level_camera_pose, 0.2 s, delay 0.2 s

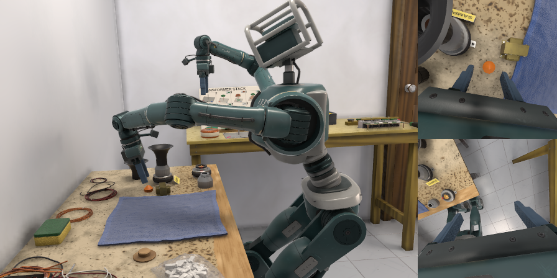R -23 103 1572, 0 100 0, 9 0 100, 110. L -241 368 1189, 27 96 3, 10 0 -100, 57. Base. Camera 422, -1 20 98, 100 4 0
R494526643500600500509500600110 L440592547527596503510500400057 B500500500

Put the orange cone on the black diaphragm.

L440593547527596503510500400057
